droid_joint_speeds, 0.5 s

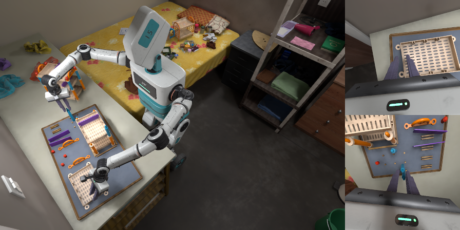R joints 102 52 -103 75 -82 88 -44, 537 -379 146, 0 0 -100, 91 -41 0, 23. L joints 97 21 -124 57 -81 43 32, 720 205 66, 47 -5 -88, -10 -99 0, 27. Torso joints 348. Base. Camera 650 701 1218, -44 -41 -80, -70 71 3

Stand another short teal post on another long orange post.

[-0.09, 0.00, -0.01, 0.00, -0.03, -0.10, 0.00, 0.82, 0.00, 0.00, 0.00, 0.01, 0.00, 0.00, 0.00, 0.79, 0.000, 0.000, 0.000, 0.000]
